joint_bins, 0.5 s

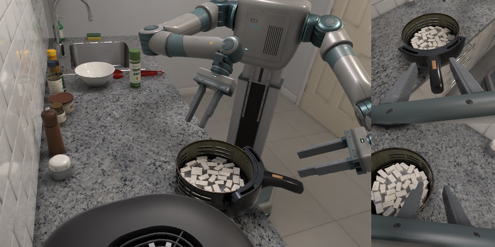R joints 82 20 -79 106 43 -101 -92, 719 -63 1090, 65 -13 -75, -20 -98 0, 42. L joints 60 33 -21 61 -88 98 -66, 753 273 1089, 10 -80 -59, -99 -13 0, 70. Torso joints 770. Camera 1441 198 1588, -77 -31 -55, -42 90 7

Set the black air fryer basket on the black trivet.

done
